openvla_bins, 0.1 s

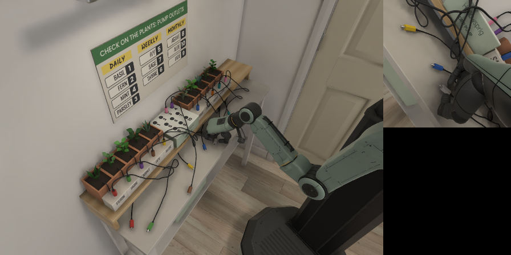R 114 62 1161, 4 55 83, -96 -20 19, 13, tips 22 34 128, 23 80 130, 8 53 90, -14 49 79. Base. Camera 884, 0 -70 -72

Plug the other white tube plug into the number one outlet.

129 127 128 112 124 131 29 128 128 128 128 128 128 128 128 128 128 128 128 128 128 128
